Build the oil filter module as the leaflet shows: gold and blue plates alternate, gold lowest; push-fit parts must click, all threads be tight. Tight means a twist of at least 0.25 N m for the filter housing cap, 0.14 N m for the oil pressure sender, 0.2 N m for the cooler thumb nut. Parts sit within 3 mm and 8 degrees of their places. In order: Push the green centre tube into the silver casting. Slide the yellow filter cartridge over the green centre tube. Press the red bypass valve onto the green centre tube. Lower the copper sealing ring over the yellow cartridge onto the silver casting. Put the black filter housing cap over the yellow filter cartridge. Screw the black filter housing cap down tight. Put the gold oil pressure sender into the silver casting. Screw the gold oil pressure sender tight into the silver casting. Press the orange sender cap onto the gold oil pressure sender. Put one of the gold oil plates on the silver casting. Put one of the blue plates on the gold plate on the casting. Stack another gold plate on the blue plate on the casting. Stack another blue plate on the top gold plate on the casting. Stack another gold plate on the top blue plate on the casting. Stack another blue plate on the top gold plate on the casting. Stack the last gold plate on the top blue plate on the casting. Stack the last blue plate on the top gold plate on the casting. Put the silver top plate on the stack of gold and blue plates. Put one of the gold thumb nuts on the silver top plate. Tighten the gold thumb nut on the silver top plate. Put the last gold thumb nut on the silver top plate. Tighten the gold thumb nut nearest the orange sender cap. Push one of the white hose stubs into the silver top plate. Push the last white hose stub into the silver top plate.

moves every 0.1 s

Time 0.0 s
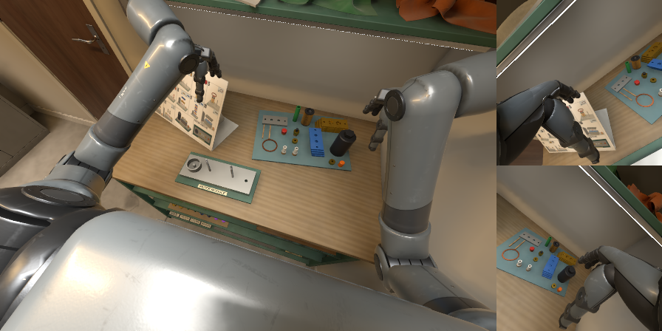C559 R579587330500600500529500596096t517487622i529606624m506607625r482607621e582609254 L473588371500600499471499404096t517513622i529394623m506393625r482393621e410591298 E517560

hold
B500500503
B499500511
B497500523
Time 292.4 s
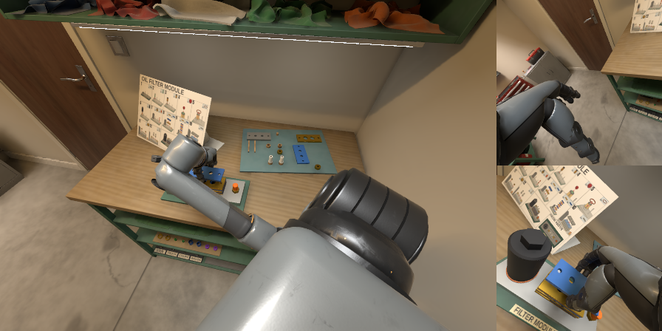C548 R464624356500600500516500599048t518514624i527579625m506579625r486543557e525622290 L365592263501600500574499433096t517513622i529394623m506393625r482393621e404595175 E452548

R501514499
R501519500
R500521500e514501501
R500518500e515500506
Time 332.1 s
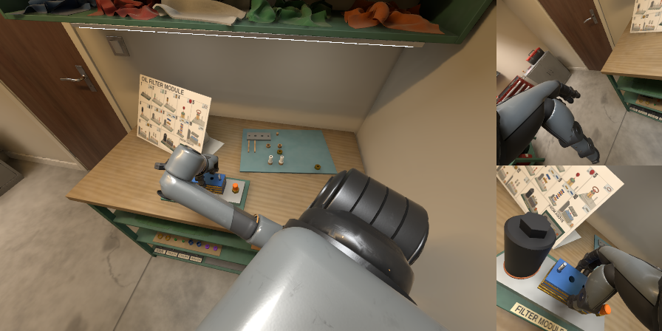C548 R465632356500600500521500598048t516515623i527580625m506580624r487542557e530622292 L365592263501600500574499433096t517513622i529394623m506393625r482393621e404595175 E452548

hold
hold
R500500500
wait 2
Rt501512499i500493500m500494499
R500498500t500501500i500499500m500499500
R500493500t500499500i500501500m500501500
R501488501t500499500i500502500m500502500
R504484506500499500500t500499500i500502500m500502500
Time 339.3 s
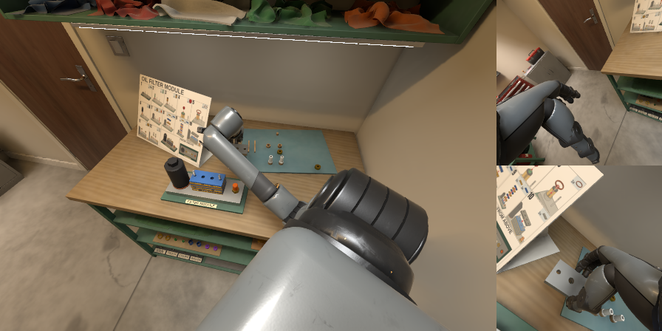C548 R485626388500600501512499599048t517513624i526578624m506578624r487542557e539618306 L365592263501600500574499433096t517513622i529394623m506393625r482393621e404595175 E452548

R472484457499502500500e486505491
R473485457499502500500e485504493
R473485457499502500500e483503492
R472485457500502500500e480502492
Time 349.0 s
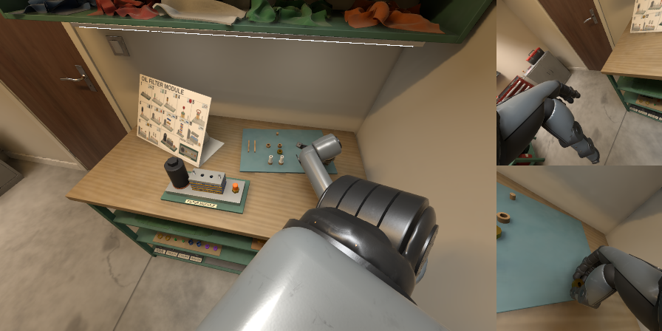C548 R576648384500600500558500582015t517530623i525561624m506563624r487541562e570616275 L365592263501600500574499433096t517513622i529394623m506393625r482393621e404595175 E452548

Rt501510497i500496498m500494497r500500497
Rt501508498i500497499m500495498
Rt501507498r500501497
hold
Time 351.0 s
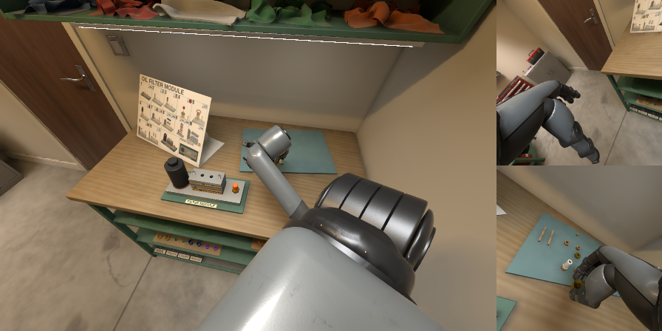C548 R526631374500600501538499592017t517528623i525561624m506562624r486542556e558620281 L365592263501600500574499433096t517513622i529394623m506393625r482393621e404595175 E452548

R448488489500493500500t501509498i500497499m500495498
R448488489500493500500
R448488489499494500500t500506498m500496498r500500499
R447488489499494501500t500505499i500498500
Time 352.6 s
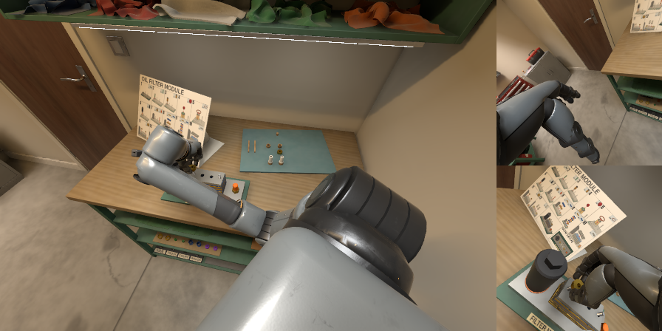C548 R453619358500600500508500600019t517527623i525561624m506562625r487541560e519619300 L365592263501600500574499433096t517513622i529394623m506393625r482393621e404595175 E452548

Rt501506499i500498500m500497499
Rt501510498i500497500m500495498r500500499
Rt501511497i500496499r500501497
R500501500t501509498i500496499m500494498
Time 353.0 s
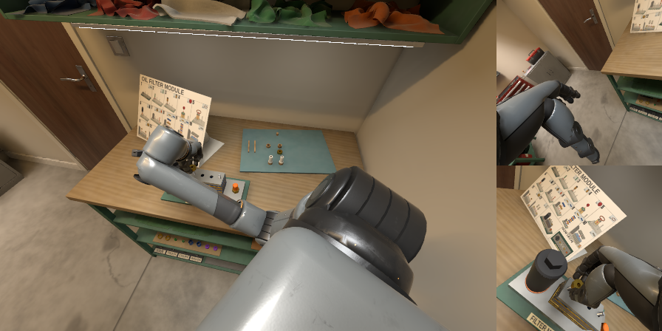C548 R453619358500600500508500600017t517528623i525561625m506562625r487542560e519619300 L365592263501600500574499433096t517513622i529394623m506393625r482393621e405595175 E452548

R500503502t500506499i500497499m500495498r500501497
R499504503
R499504502t500505499
R500504501i500498500m500496499r500500501
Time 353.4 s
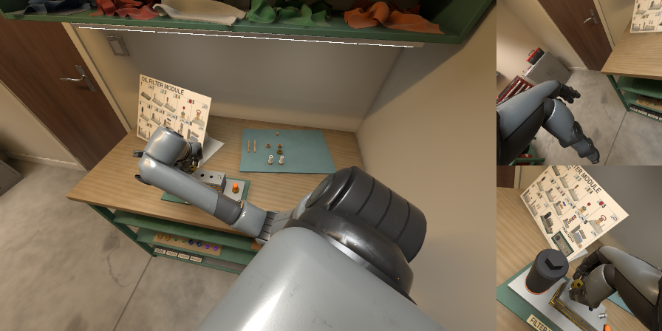C548 R452621359500600500508500600017t517528624i525561624m506562625r486542557e520619300 L365592263501600500574499433096t517513622i529394623m506393625r482393621e404595175 E452548

R501504501t500505499
R501503501t500504499i500499500r500499502
R500502500r500499502
R500502499r500499502
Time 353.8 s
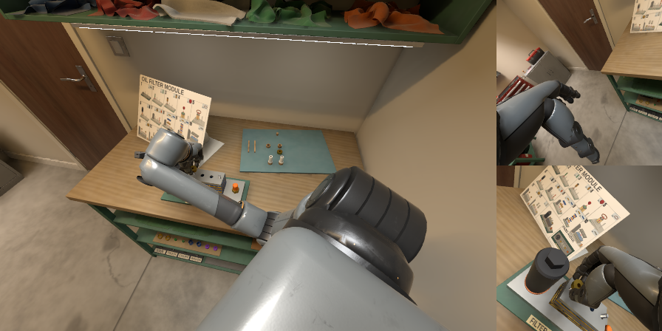C548 R453622359500600500508500600018t517527624i525561625m506562625r487542559e520619300 L365592263501600500574499433096t517513622i529394623m506393625r482393621e404595176 E452548

Rt500503500m500497499
R499502499r500500502
hold
R499502500
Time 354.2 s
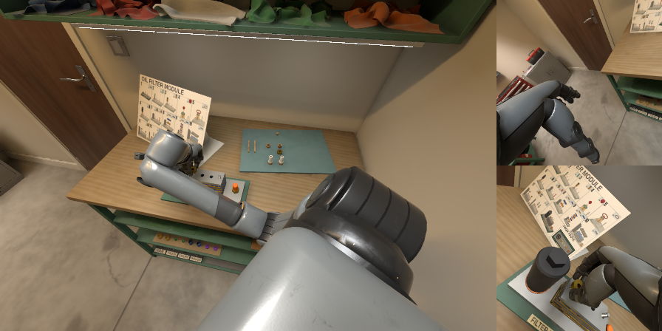C548 R452623359500600500508500600018t517527624i525561625m506562625r487541561e520619299 L365592263501600500574499433096t517513622i529394623m506393625r482393621e404595175 E452548

R500501500t500503499m500498499r500499501
R501501500r500499502
R501501500t500502499
hold
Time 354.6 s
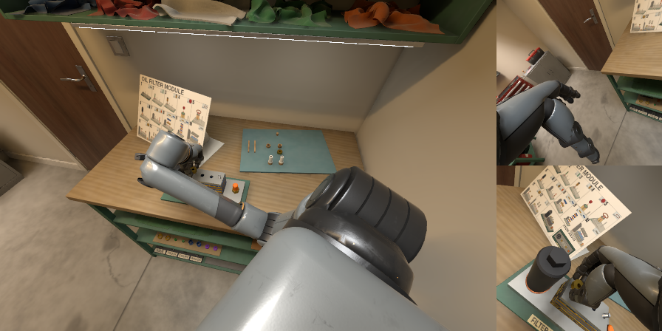C548 R452623359500600500508500600018t517527624i525561625m506562625r487540563e521619299 L365592263501600500574499433096t517513622i529394623m506393625r482393621e404595175 E452548

Rt500503500r500500501
Rt501506499m500497499
R500500500t501508499m500496499r500501498
R500503500t501506499m500497499r500500497
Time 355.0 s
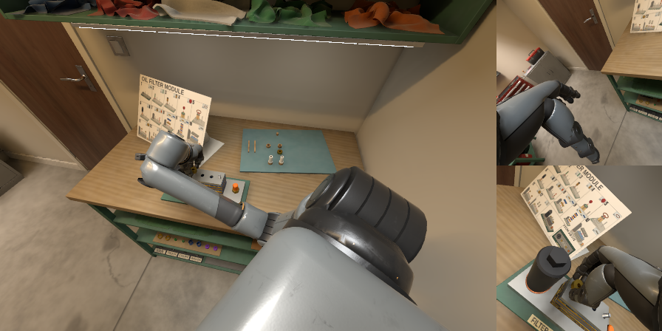C548 R452623359500600500508500600018t517527624i525561625m506562625r487541564e521619299 L365592263501600500574499433096t517513622i529394623m506393625r482393621e405595175 E452548

R500505500t500504499r500500497
R500505500t500503499r500500499
R501504500t500502499m500498499r500500501
R501502500r500500502
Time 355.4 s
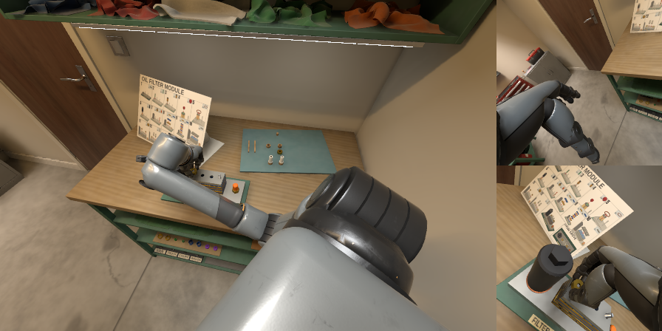C548 R452625359500600500508500600018t518527624i525561625m506562625r487541561e521620299 L365592263501600500574499433096t517513622i529394623m506393625r482393621e405595175 E452548

hold
Rt499507499i500498499m500497499
Rt500510498i500497499m500496499r500501498
Rt500511497i500497499m500495498r500500497e504500504
Rt500509498r500500497e512496517
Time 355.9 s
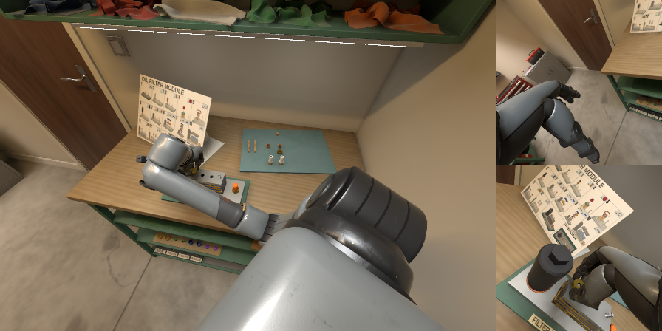C548 R452625359500600500508500600017t518528623i525561624m506562625r487541561e522619299 L365592263501600500574499433096t517513622i529394623m506393625r482393621e405595176 E452548

Rt499508498r500500497e519492529
Re521487535
Rt499507499m500496499r500501498e521484535
R500500500e519481535
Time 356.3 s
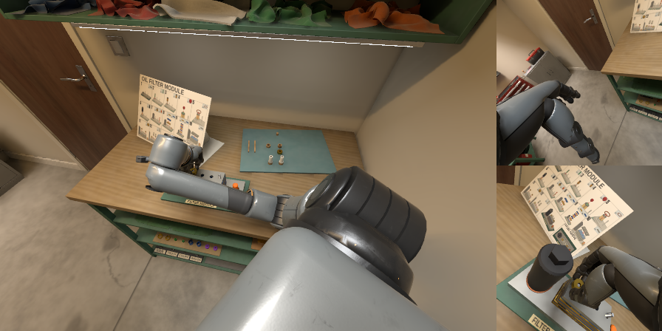C548 R452625359500600501508499600017t517528623i525561624m506562624r487541558e530614313 L365592263501600500574499433096t517513622i529394623m506393625r482393621e404595176 E452548

R500501500499499500500r500501499e518478534
Ri500498500e517475533
Rt500505499e515473531
R500501500500500500500t500504499i500499500m500497499r500500502e513471529
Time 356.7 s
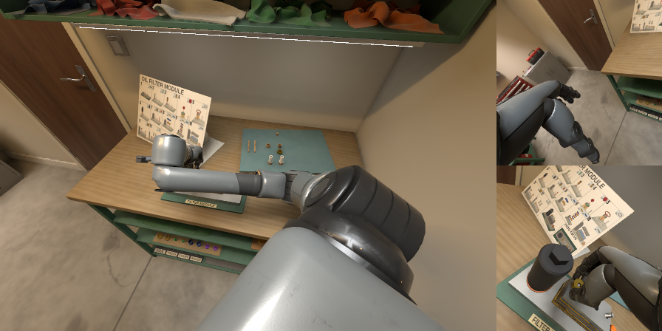C548 R452625359500600500508500600017t517528624i525561625m506562625r486542557e537604327 L365592263501600500574499433096t517513622i529394623m506393625r482393621e404595176 E452548

Rt499503499r500499503e511468528
Rt499502499r500499504e509466526
Rm500498499r500499503e507465524
Rr500499503e505463522
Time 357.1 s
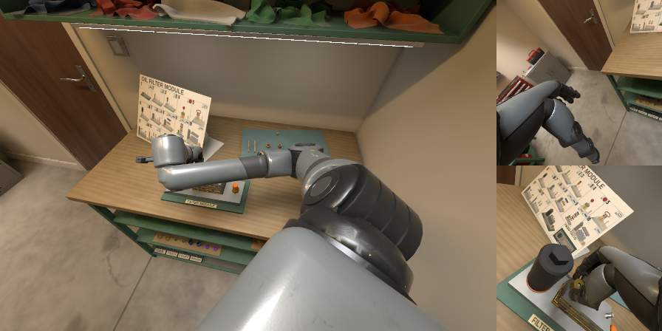C548 R452625359500600501508499600018t517527623i525561625m506562625r487541561e540589339 L365592263501600500574499433096t517513622i529394623m506393625r482393621e404595175 E452548

R500501499t500506499i500498499m500497499r500500501e503463520
Rt500509498i500497499m500496499r500500499e501461518
Rt500510498i500496499m500495499r500500497e499462515
Rm500494498r500500497e498464512
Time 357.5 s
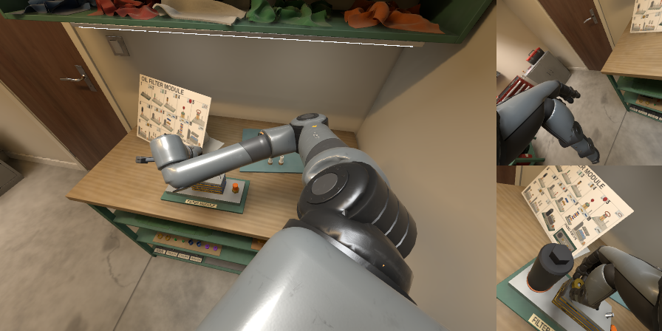C548 R452625359500600501508499600017t517528623i525561625m506562625r487541561e540573346 L365592263501600500574499433096t517513622i529394623m506393625r482393621e404595175 E452548

R501501500t500505499i500497499m500495498r500501497e497464510
Re495465508
Rm500496499e493466506
Re492470504
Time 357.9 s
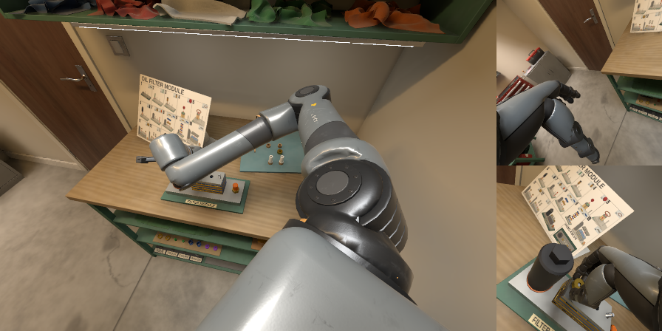C548 R452625359500600501508499600017t517528623i525561625m506562624r487542558e538558350 L365592263501600500574499433096t517513622i529394623m506393625r482393621e404595176 E452548

Rt500507499e491470503
Re490469502 Le500501501
Re489470500
R501501499500505499500t499505499e484474499
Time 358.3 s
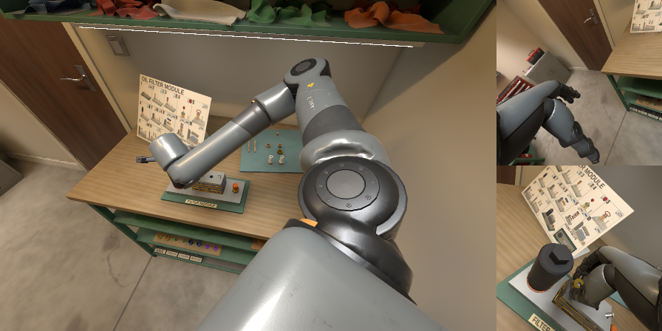C548 R452625359500600501508500600017t517528624i525561625m506562625r487542558e534544351 L365592263501600500574499433096t517513622i529394623m506393625r482393621e405595176 E452548

R501501499499524499500t499504499i500498500
R501501499499542500500t499503499m500496499r500500501e467505499
R501502498500550500500t499502500i500498500r500499502
R500501497500547499500m500497499r500499503
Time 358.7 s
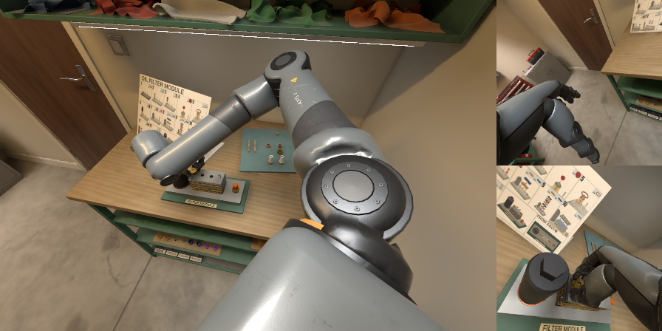C548 R453625359499600500557500582018t517528624i525561625m506563625r487542559e522543350 L365592263501600500574499433096t517513622i529394623m506393625r482393621e405595176 E452548

R500501497500529499500t500501500i500499499r500499503
Rr500500503
hold
Rm500497499r500500502
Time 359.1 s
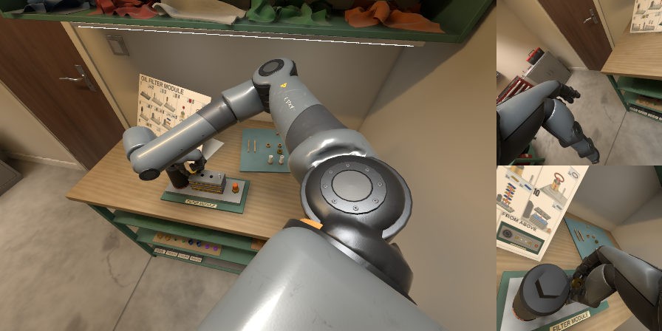C548 R453625359500600501576500565019t517527624i525562625m506563625r487541563e517546349 L365592263501600500574499433096t517513622i529394623m506393625r482393621e404595175 E452548

Ri500499500m500498500
R499500498499498500500t500501500m500499500r500500499
R499499498499492500500t500499500i500501500m500501500e502494500
R499499499500473500500t500498500m500501500 Le500498498
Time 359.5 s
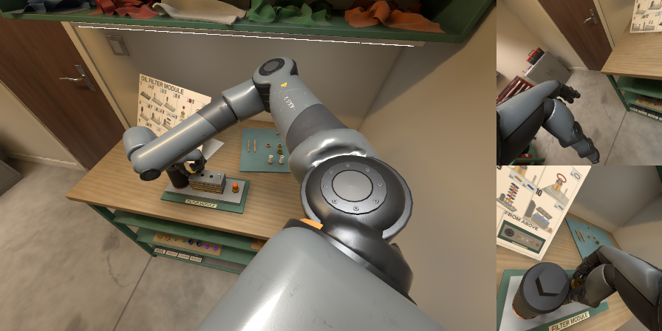C548 R453625358500600500573500568020t517527624i525563625m506564626r487541562e518544349 L365592263501600500574499433096t517513622i529394623m506393625r482393621e404595176 E452548

R500500499500454501500t500497500i500502500m500502500
R500500498500445501500t500497500i500502500m500503500
R501500498500444501500i500502500
R500499499500444501500m500502499
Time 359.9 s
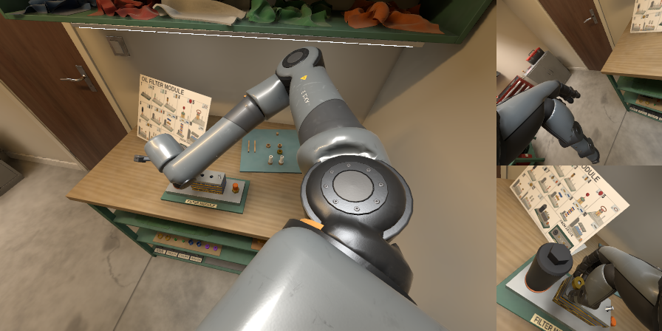C548 R453625358500600500507500600026t517524624i525566625m506567626r487541562e532541351 L365592263501600500574499433096t517513622i529394623m506393625r482393621e404595175 E452548

R499499499500449501500i500501499e542491494
R501499499500469501500t500501500i500501500m500501500r500500502 L500500501
R500499499500489501500i500501500m500501500 L500500500
hold
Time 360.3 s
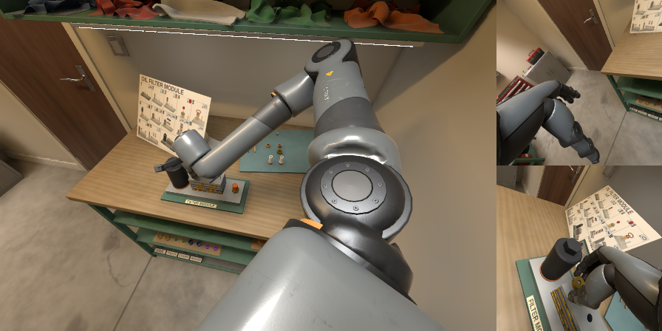C548 R453625358500600500460500592027t517524624i525568625m506568625r487541564e544538349 L365592263501600500574499433096t517513622i529394623m506393625r482393621e404595175 E452548

hold
hold
hold
R500499501
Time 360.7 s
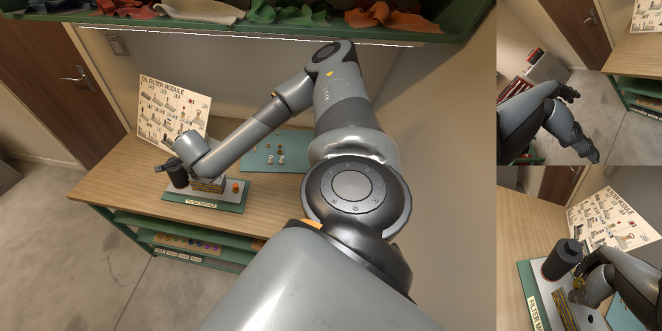C548 R453625358500600500460500592027t517525624i525568625m506569625r487541564e544538349 L365592263501600500574499433096t517513622i529394623m506393625r482393621e404595175 E452548

R500499501
Rr500499502
Rm500499500
Rt499501500
Rt499502500i500499500r500500501
R500500500500501500500t500506500i499494500m500495500
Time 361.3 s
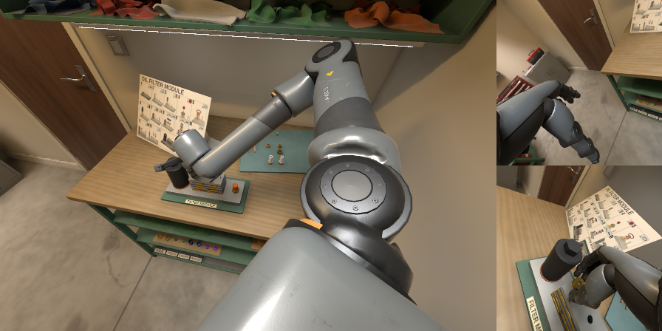C548 R453625358500600500460500592026t517526624i525568625m506568625r487540566e545538349 L365592263501600500574499433096t517513622i529394623m506393625r482393621e404595175 E452548

R500500501500502500500t500506500m500495500
R499500501500503500500t500503500i500498500m500497500
R500500500500504500500t501508497i500497498m500497498r500500499
R500500500500517500500t502516495i500494498m500494497r500500497
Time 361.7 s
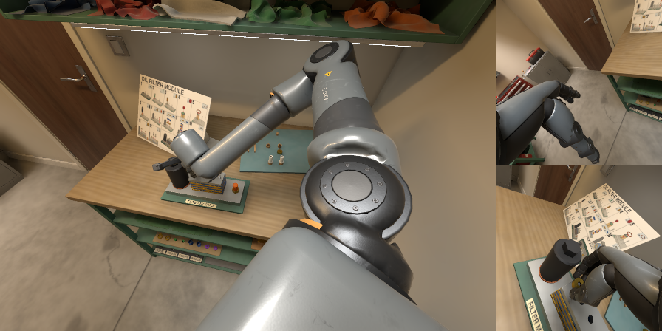C548 R453625358500600500464500593019t516529624i525564625m506565625r487540566e544538349 L365592263501600500574499433096t517513622i529394623m506393625r482393621e404595175 E452548

R500500501500537500500t502517494i499493497
R499500501500550499500t502521493i499489497m500491497r500500497e455507504
R499499501500554499500t503523491i499488496m500490496r500500497
R500499501501555499500t503525490i499488496m500489495r500500497 L499500500
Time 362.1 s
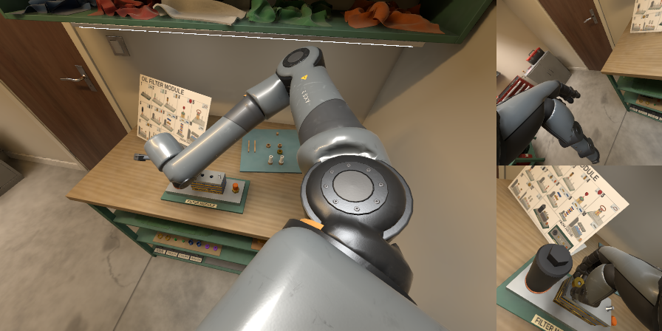C548 R452625359499600499529501596016t516531623i525563624m506564624r487540562e528542351 L365592263501600500574499433096t517513622i529394623m506393625r482393621e404595175 E452548

R501499501501554499500t504524491r500500497e463511497
R501499500500540499500t504523491m500490495r500500497
R501498500500519499500t503522492i499489496m500491496 L501500500
Rt503521492r500501498
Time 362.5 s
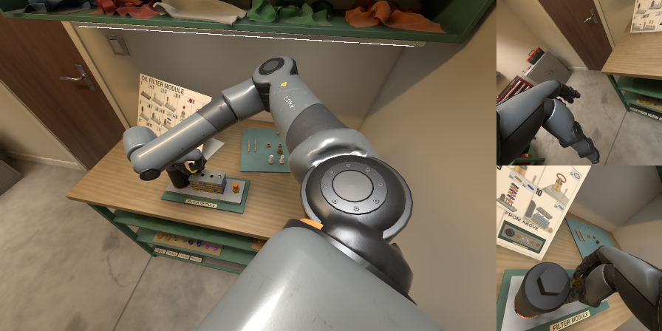C548 R453625358500600500576500565015t517532623i525563624m506564624r487540559e517545349 L365592263501600500574499433096t517513622i529394623m506393625r482393621e405595175 E452548

Rt503520493i499489497 L502499500
Rt503519494i499490497m500492497r500501499
R501499500500499500500t501509498i500495499m500496499
R501499500500497500500t499500500i500500499m500501500r500499501
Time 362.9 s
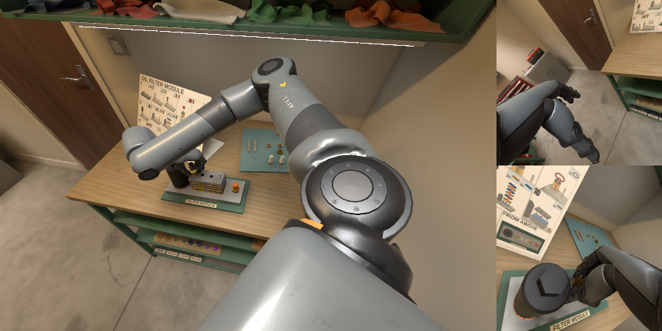C548 R453625359500600500576500565016t517531623i525563624m506564624r487541557e517545349 L365592263501600500574499433096t517513622i529394623m506393625r482393621e404595175 E452548

R501499500500483500500t500499500i500501500
R500499500500462500500t500499500i500502500m500502500 L500500499
R501499499500449501500t500499500i500502500m500502500e535487503
R501500499500444501500m500502500
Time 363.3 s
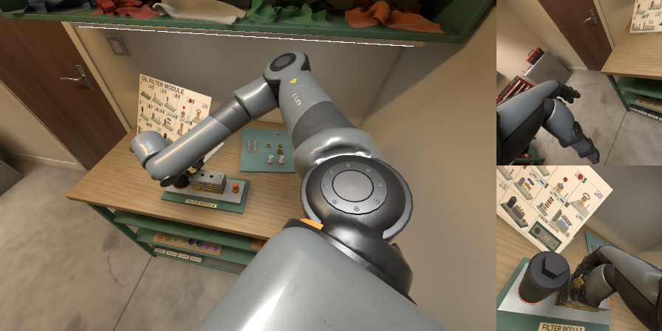C548 R452625359500600500537500593021t517528624i525566624m506566624r487540558e526542350 L365592263501600500574499433096t517513622i529394623m506393625r482393621e404595175 E452548

R501500499500444500500t499499499m500501500
R501500499500444500500e547490495
R501500499500458501500m500499500
R501500499500481501500
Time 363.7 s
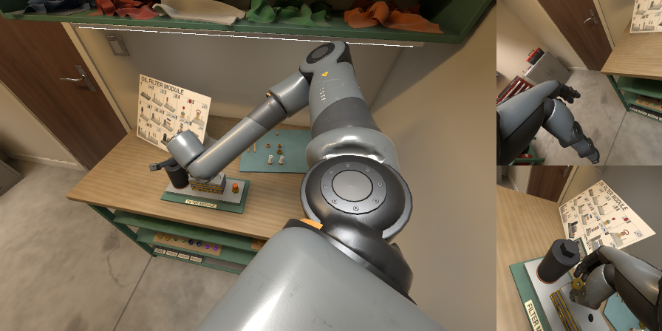C548 R452625358501600501464499593024t516527623i525566624m506567624r487540558e543538349 L365592263501600500574499433096t517513622i529394623m506393625r482393621e404595175 E452548

Rt500501500
hold
Rt500499500m500501500r500500503
hold
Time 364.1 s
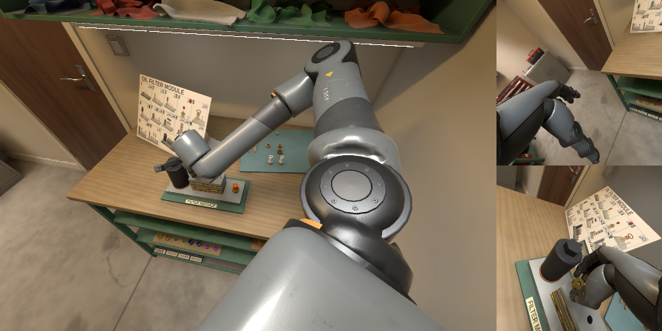C548 R453625358500600501460499592023t516527623i525566624m506566624r487540559e545538349 L365592263501600500574499433096t517513622i529394623m506393625r482393621e405595175 E452548

Rt500501500i500498500m500497500r500500508
R499500500499501500500t501503500i500497500m500496500
R499500500499502500500t501503501i500496500m500496500
R499500500500503500500t500498500i500499500m500501500
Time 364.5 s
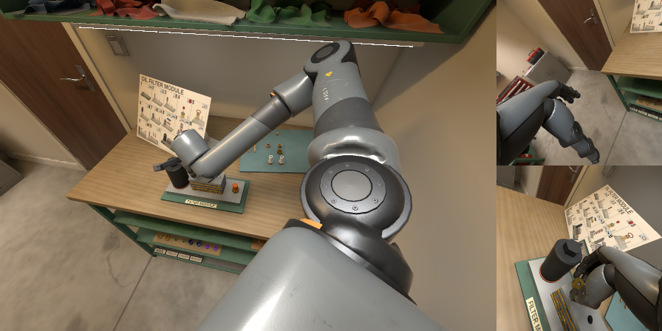C548 R452625358500600500462500592020t517528623i525564624m506564625r487540567e544538349 L365592263501600500574499433096t517513622i529394623m506393625r482393621e404595175 E452548

R499500500500508500500t501515496i500494498m500493497r500500498
R500500501500527500500t503529489i499487496m500486494r500500497
R500500501500545500500t505536483i499483493m500482491r500500497e462506505
R500500501500553499500t505535484r500500497
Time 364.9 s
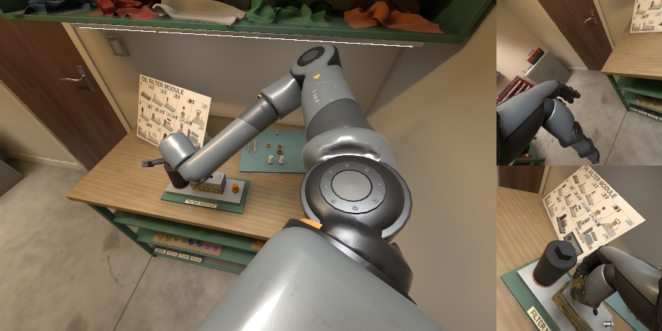C548 R452625358499600499499501600015t517531622i525561624m506563624r487540564e535541350 L365592263501600500574499433096t517513622i529394623m506393625r482393621e404595175 E452548

R500499501500554499500i499484494m500481492r500500497
R502499501500555499500t504532486i499485495m500482492r500500497e459511497 L501500501
R502499500500549499500t504529488i499487495m500483493r500500497
R502499499500529499500t503526490i499489496m500486494r500500497 L501499500
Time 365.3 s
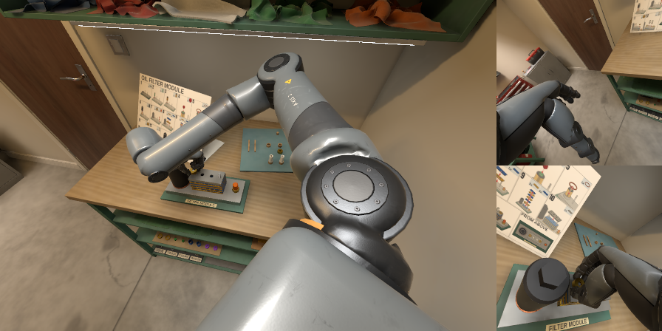C548 R453624359500600500570500571015t517531623i525561624m506563624r487540560e519544350 L365591263501600500574499433096t517513622i529394623m506393625r482393621e404595176 E452548

R502499498500510499500t503522492i499491497m500488495
R502499498t502519494i499492498m500489496r500501498
Rt502517495i499493498
Rt501512497i500495498m500493497
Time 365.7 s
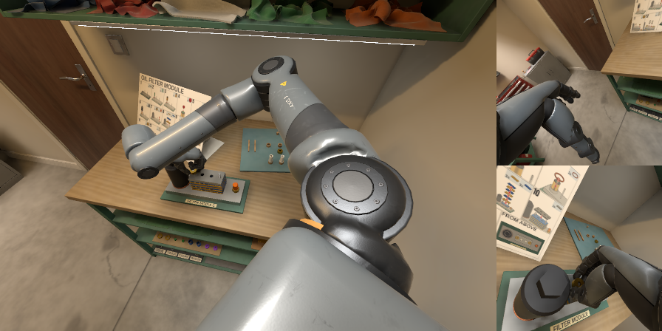C548 R453624359500600500577500564016t517530623i525562624m506563625r487541558e517545349 L365591263501600500574499433096t517513622i529394623m506393625r482393621e404595176 E452548

R501500499500497500500t500504499i500498499m500498499r500499501
R500500499500491500500t500500499i500501500m500501500 L501499498
R500500499500472501500t500499500i500501500m500502500
R500500499500453501500t499499500i500502500m500502500e529488503
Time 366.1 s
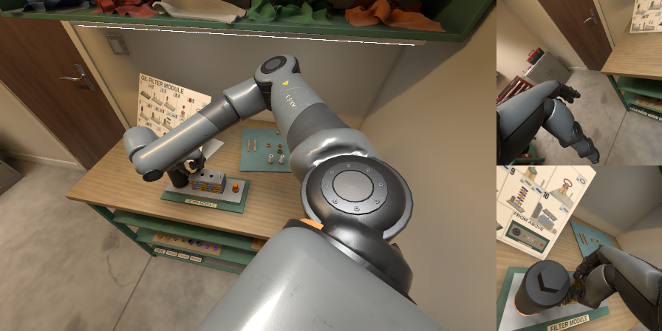C548 R452624359500600500563500577019t518529623i525564624m506565625r487540559e520544350 L366591263501600500574499433096t517513622i529394623m506393625r482393621e404595176 E452548

R501500499500445501500t499498500i500502500m500502500
R501500499500444500500t499498500i500502500m500502500
R500500499500444500500i500501500e546489497
R500500499500448501500
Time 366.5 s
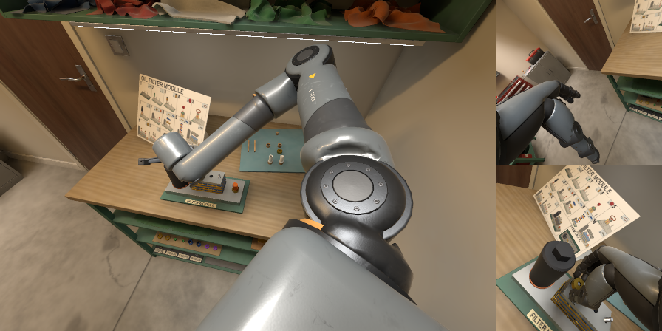C548 R452625359501600500487500599024t517526623i525566624m506567625r487540559e537539350 L365591263501600500574499433096t517513622i529394623m506393625r482393621e404595175 E452548

R500499498500468501500
Rt500501499
Rt500500499i500501500r500500503
Rt500500501r500500505
